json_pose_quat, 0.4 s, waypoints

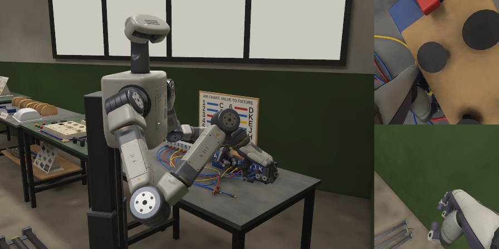R 499 -259 316, 0 0 -100, 100 0 0, 16, tips 17 25 106, 17 69 108, 6 44 74, -10 41 66, -22 40 60. L 371 634 33, 65 -34 -68, 64 -25 73, 0, tips 13 -36 105, 18 -58 108, 6 -46 63, -10 -42 56, -22 -42 51. Base. Camera 478 -1259 728, -19 96 -22, 98 20 0
{"right": {"position": [0.499, -0.259, 0.316], "rotation": [0.000, 0.708, 0.706, 0.000], "gripper": 0.016, "thumb": [0.017, 0.025, 0.106], "index": [0.017, 0.069, 0.108], "middle": [0.006, 0.044, 0.074], "ring": [-0.010, 0.041, 0.066], "little": [-0.022, 0.040, 0.060]}, "left": {"position": [0.371, 0.634, 0.033], "rotation": [0.350, 0.765, 0.505, 0.194], "gripper": 0.000, "thumb": [0.013, -0.036, 0.105], "index": [0.018, -0.058, 0.108], "middle": [0.006, -0.046, 0.063], "ring": [-0.010, -0.042, 0.056], "little": [-0.022, -0.042, 0.051]}, "base": [0.000, 0.000, 0.000]}

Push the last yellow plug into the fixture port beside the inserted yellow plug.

{"right": {"position": [0.500, -0.256, 0.317], "rotation": [0.001, 0.708, 0.706, -0.001], "middle": [0.006, 0.044, 0.075]}, "left": {"position": [0.375, 0.642, 0.033], "rotation": [0.363, 0.775, 0.468, 0.221], "thumb": [0.022, -0.060, 0.089], "index": [0.025, -0.032, 0.088], "middle": [0.006, -0.045, 0.064], "ring": [-0.011, -0.042, 0.056], "little": [-0.021, -0.041, 0.051]}}
